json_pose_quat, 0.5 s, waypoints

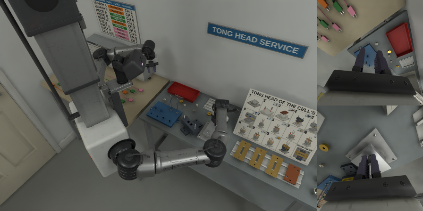R 630 -127 77, 0 0 -100, -8 -100 0, 9. L 463 388 235, 0 0 -100, 94 -33 0, 28. Base. Camera -14 -734 1215, 27 61 -74, 87 -49 -8
{"right": {"position": [0.630, -0.127, 0.077], "rotation": [0.000, -0.999, 0.038, 0.000], "gripper": 0.009}, "left": {"position": [0.463, 0.388, 0.235], "rotation": [0.001, 0.816, 0.578, -0.001], "gripper": 0.028}, "base": [0.000, 0.000, 0.000]}

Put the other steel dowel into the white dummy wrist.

{"right": {"position": [0.629, -0.127, 0.059], "gripper": 0.000}}
